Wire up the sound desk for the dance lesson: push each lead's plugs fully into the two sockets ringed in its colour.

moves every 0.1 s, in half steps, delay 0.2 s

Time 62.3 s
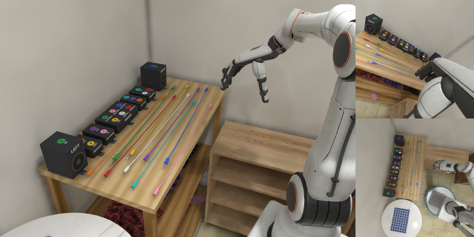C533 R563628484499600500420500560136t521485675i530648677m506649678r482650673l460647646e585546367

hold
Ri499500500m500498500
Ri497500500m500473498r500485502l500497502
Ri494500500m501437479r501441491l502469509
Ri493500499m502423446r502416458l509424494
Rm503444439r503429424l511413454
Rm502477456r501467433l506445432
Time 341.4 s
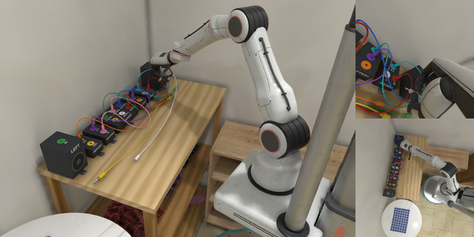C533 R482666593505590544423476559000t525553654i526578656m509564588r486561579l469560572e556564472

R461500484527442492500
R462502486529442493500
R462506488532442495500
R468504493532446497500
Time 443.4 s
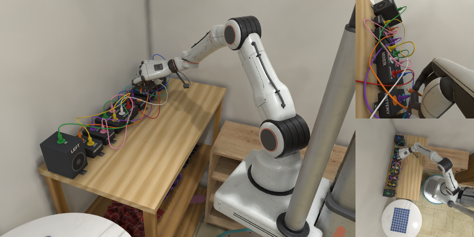C533 R456668568443574536421464451000t524554654i526579656m509564589r486561579l469560572e556576487

R496496507541458515500t503520490i504480489
R495500505538462514500
R497502503534468513500
R499504502530472514500
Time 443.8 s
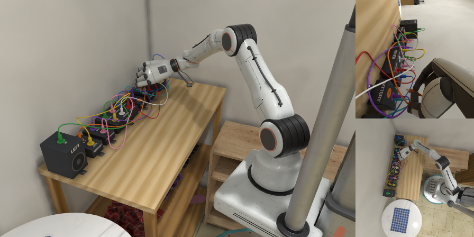C533 R454666570423554534449480417000t524554654i526579657m509564589r486561579l469560572e555587496

R499508502526476513500
R498514500521482510500t503521488i504479487
R500518498516488507500
R500512498
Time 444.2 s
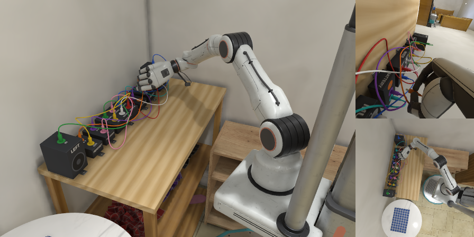C533 R453667571413541529466494406000t525554655i526579657m509564589r486561579l469560572e554593499

Rt502517491i503483490m500500499r499501499l500500499
Rt502513494i503487493m500501498r499502498
R501498498t501510495i500490494
Rm499500500r500501500
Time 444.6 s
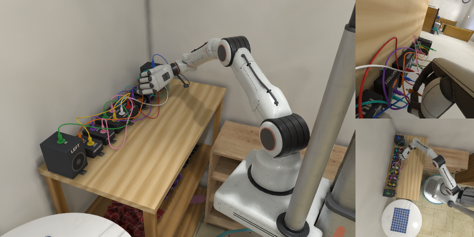C533 R452669571411536526472500404000t525554655i528579657m509564589r486561579l469560572e554596501

hold
hold
R499496496
hold
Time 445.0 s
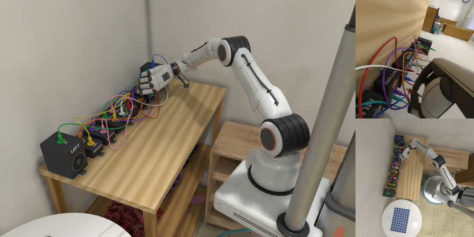C533 R452669571411536527471500404000t524554655i526579657m509564588r485562578l468560571e554596501

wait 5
R501498498
hold
R501498498
R501500498
